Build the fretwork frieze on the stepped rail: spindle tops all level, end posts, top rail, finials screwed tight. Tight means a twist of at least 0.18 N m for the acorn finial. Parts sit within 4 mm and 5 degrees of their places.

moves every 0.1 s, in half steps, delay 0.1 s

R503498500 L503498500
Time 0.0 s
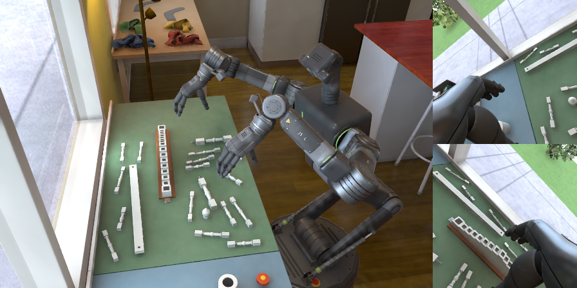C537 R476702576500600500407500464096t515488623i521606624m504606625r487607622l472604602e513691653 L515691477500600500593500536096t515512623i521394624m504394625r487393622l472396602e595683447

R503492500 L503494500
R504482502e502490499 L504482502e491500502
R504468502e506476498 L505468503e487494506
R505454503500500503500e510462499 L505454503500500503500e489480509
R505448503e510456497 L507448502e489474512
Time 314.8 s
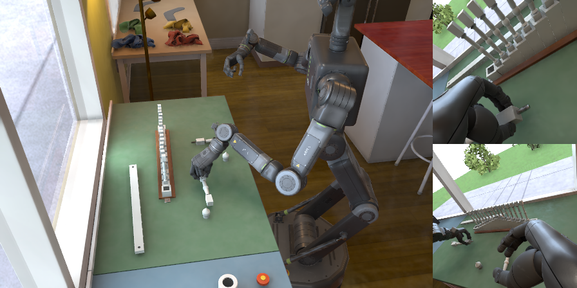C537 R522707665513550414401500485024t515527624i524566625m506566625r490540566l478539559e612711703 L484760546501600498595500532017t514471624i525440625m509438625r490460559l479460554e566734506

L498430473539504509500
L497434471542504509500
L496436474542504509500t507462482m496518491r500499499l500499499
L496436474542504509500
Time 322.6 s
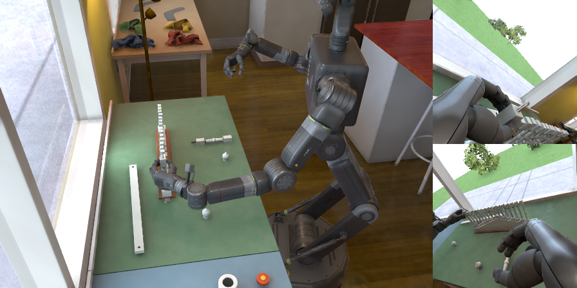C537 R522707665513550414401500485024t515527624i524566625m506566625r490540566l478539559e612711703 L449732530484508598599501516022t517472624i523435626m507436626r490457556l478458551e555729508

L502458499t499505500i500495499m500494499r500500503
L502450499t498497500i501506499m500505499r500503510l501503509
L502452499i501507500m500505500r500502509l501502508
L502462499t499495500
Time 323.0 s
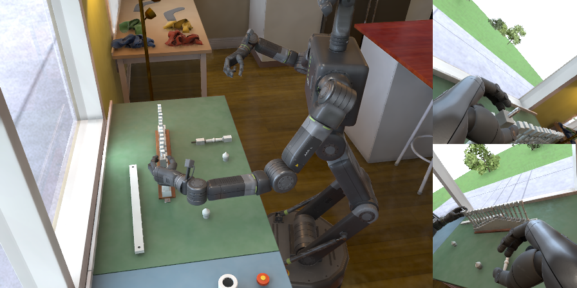C537 R522707665513550414401500485024t515527624i524566625m506566625r490540566l478539559e612711703 L449726530484508598599501516028t516476624i523432626m507432625r490458560l478460554e556729507

L502476499t499496500i500506500m499505500
L502486499t500496500i500507500m500505500
L502496499t500496500i500507500m500505500
L503502500t500496500i500507499m500505500
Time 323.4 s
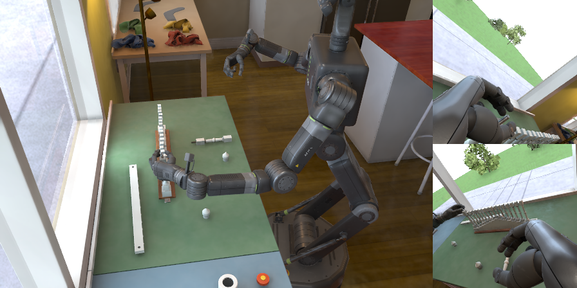C537 R522707665513550414401500485024t515527624i524566625m506566625r490540566l478539559e612711703 L449721530484508598599501516014t515469624i524441626m506440625r490460566l478461560e556728506

L502508499t500496500i500506499m500505500
L502510499t500496500m500501500
L502514499t500496500
L502516499t500499500m500502499
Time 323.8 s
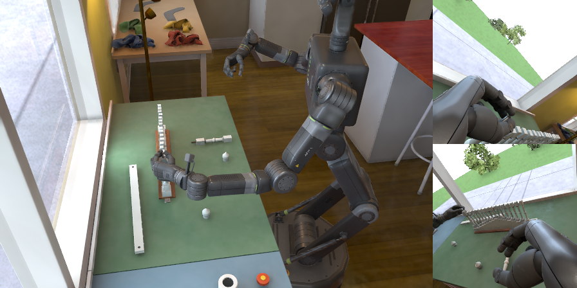C537 R522707665513550414401500485024t515527624i524566625m506566625r490540566l478539559e612711703 L449722530484508598599501516003t515465624i524449625m507444626r490460566l478461560e556728507

L502524499t501486495i498507497m499509496r500500498l501500499
L502530499t503473487i495516492m499515492r500500497l501500497
L502534499t504463480i494521489m498518490r500500497
L502540499t503465481r500500497l501500497
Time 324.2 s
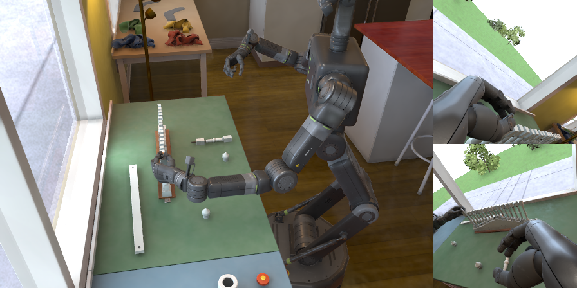C537 R523707665513550414401500485024t515527624i524566625m506566625r490540566l478539559e612711703 L449724530484507598599502516001t517463624i525447626m508446625r490460564l479461558e556728507

L500542500t501466482i494521490r500500497
L500540500t501467482r500500497l501500498
L500534500t503466481i495521490m497518490r500500497l500500498
hold
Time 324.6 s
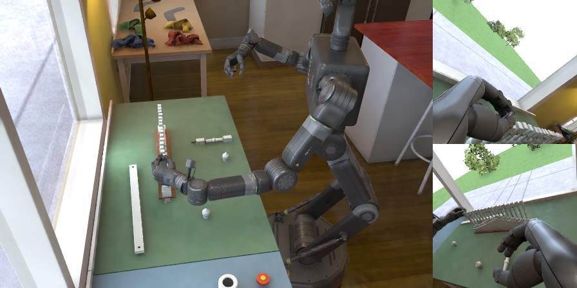C537 R523706665513550414401500485024t515527624i524566625m506566625r490540566l478539559e612711703 L449727530484506598599503516000t518461623i525447626m508446624r490460561l479461555e555728508

Li494521490r500499497l500499498
hold
hold
L501534502t501472486i496518492m498515492r500499498l500499499
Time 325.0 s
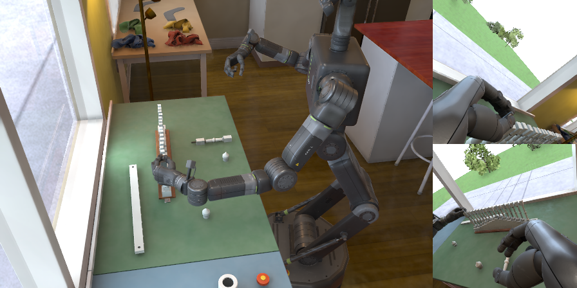C537 R523706665513550414401500485024t515527624i524566625m506566625r490540566l478539559e612711703 L449727531484506598599504516000t518461623i523447626m507446625r490459558l479460552e555728508

L500530503t500480491i497514494m498511495
L503516503t500485495i498511496m500509497r500499499l500499499
L501500502t501490497i499507497m501506498
L502490499t499496499i499503499m499502499
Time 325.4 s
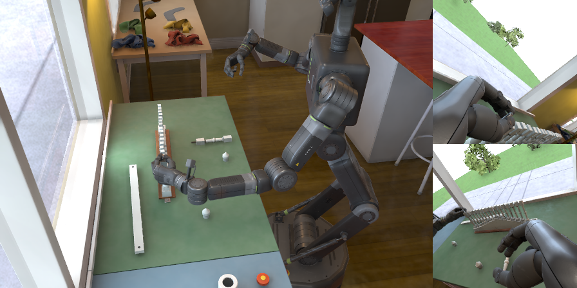C537 R523707665513550414401500485024t515527624i524566625m506566625r490540566l478539559e612711703 L450727531484507598599503516001t517462624i524447626m507446625r490458556l478459551e555728508

L500488497t499499500i499500500m498500500l500501501
L504482489t500500499i499498500m498498500r500501500
L506476479t501500499i500498500m499498500
L513464463498502501500t501501499i500497500m499498499
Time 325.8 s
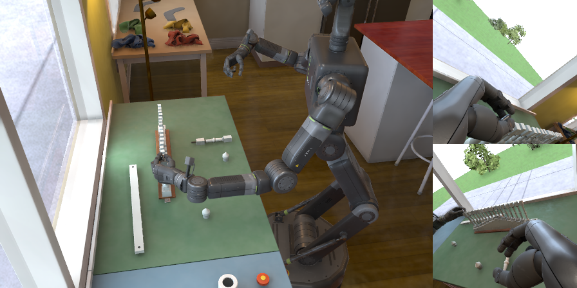C537 R522707665513550414401500485024t515527624i524566625m506566625r490540566l478539559e612711703 L450725530484508598599501516004t515464624i523446626m504444626r490459556l478460552e556729507

L524458454497504500500t500505500i500493500m500495499r500500502l501500501
L552456456490512501500t500511501i500487500m501489500r500500504l501501504
L579462470483520501500t500510501i500488500m501489501r500501503l500501503
L602466482476528502500i500493499m501493500r500501506
